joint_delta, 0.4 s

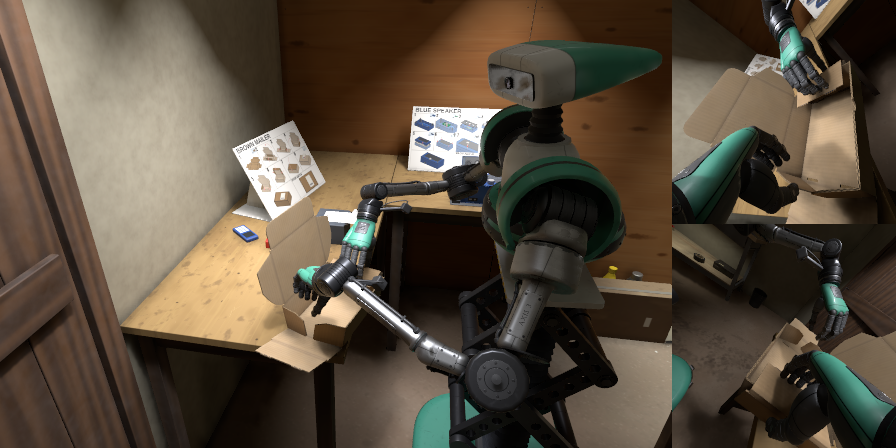R joints 30 42 -40 111 75 -64 -37, 410 -61 877, 2 13 -99, 20 97 13, 58, tips 15 10 124, 21 83 125, 4 83 125, -13 83 122, -28 85 109. L joints 21 43 -22 110 68 -59 -46, 496 147 909, 32 -9 -94, -34 92 -20, 33, tips 15 -23 124, 21 -71 126, 4 -71 126, -12 -72 122, -27 -73 109. Torso joints 292. Base. Camera 262 979 1572, 18 -87 -46, -98 -20 -1

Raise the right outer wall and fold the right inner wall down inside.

R500500500499500499500499t500500500i500500500m500499500r500500500l500499500 L584481465400618424274499t500500500i500501500l500499500 B500500500
